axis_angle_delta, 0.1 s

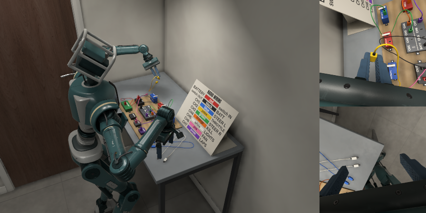R 260 -417 205, -1 1 -100, -81 -58 0, 110. L 521 228 229, 21 -61 -76, -85 28 -45, 13. Base. Camera -169 -1259 1109, 35 74 -57, 90 -43 -1

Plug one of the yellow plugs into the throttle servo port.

right position: 0.0 0.0 0.0
left position: -1.4 -4.7 -2.8; rotation: -0.62 0.72 0.31 18.1; gripper: 0.0
